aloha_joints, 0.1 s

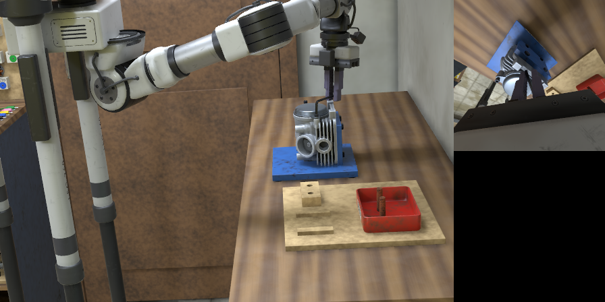R joints 24 109 -91 95 111 -93 14, 705 204 172, -6 -8 -99, 83 -56 -1, 11. Torso joints 652. Base. Camera 628 -1573 657, -10 94 -32, 99 8 -8
[0.417, 1.907, -1.592, 1.655, 1.934, -1.619, 0.244, 0.10, 0.652, 0.000, 0.000, 0.000]

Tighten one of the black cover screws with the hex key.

[0.419, 1.907, -1.591, 1.656, 1.934, -1.619, 0.244, 0.00, 0.652, 0.000, 0.000, 0.000]
